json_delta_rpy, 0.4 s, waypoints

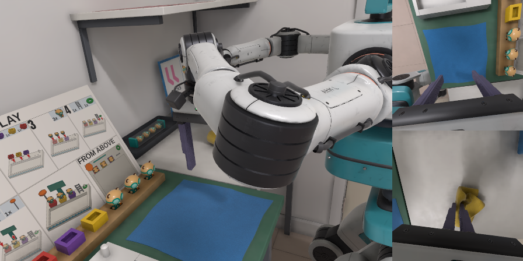R 459 42 38, 0 -1 -100, -6 -100 1, 11. L 318 320 117, 1 -8 -100, 99 16 0, 90. Base. Camera -12 794 459, 56 -73 -40, -81 -58 -8

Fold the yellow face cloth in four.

{"right": {"position": {"x": 0.3, "y": 16.7, "z": -7.4}, "rotation": {"roll": 0.5, "pitch": -0.2, "yaw": 0.0}, "grip": 0.24}, "left": {"position": {"x": 0.2, "y": 0.1, "z": -0.1}, "rotation": {"roll": 0.0, "pitch": 0.0, "yaw": -0.1}}}
